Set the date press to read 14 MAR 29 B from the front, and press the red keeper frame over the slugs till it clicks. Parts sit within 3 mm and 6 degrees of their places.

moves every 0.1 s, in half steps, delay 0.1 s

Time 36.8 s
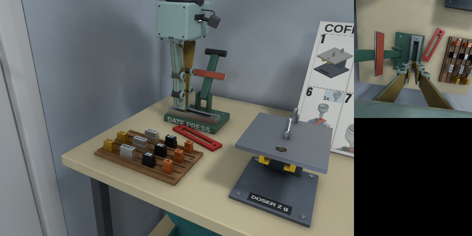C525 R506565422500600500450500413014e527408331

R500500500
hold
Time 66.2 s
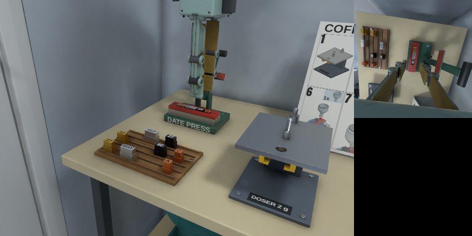C525 R518547415500600500550500587050e535389322

R500450500
R500476500
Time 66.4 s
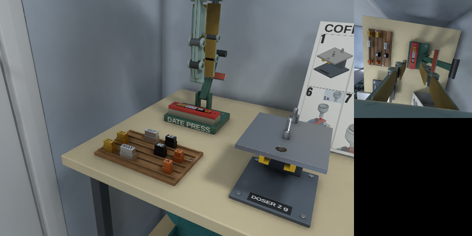C525 R518540415500600500550500587050e536386320

R500492500
hold
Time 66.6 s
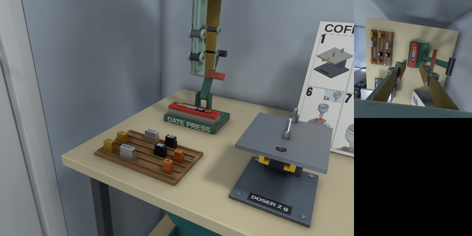C525 R518538414500600500550500587050e536386319

R500500500
hold
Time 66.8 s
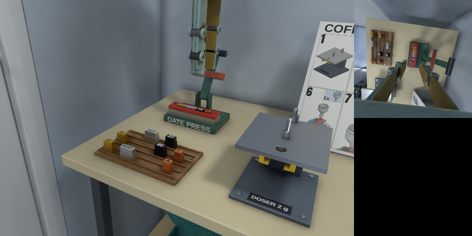C525 R518538415500600500550500587050e536386320

hold
hold
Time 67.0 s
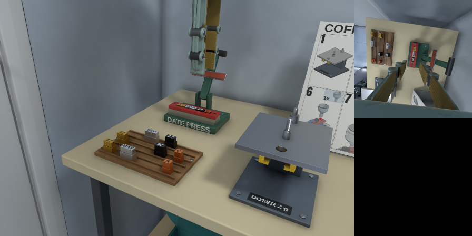C525 R518538415500600499550500587050e536386320

hold
hold
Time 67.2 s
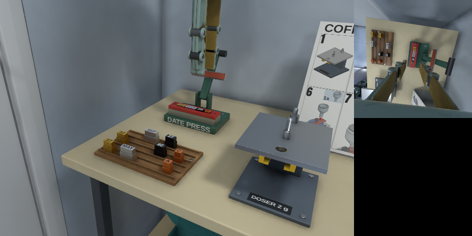C525 R518538415500600499550501587050e536386320

hold
hold
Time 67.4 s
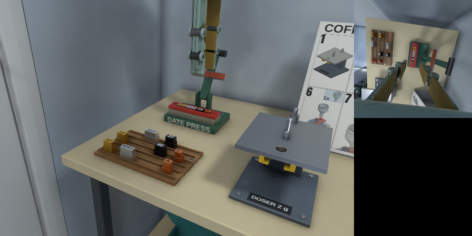C525 R518538415500600499550501587050e536386320

done
